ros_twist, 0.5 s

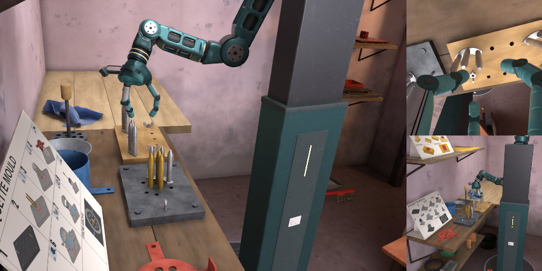R 173 407 150, -1 0 -100, 60 -80 0, 64, tips 0 -18 152, 45 26 153, -45 26 152. Base. Camera -863 740 539, 80 -45 -39, -46 -89 8

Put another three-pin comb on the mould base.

twist: {linear: {x: 0.235, y: -0.013, z: 0.004}, angular: {x: -0.01, y: 0.00, z: -1.17}}
gripper: {position: 0.064}
thumb: {thumb_x: 0.000, thumb_y: 0.000, thumb_z: 0.000}
index: {index_x: 0.000, index_y: 0.000, index_z: 0.000}
middle: {middle_x: 0.000, middle_y: 0.000, middle_z: 0.000}
cmd_vel: {linear: {x: 0.000, y: 0.000}, angular: {z: 0.000}}
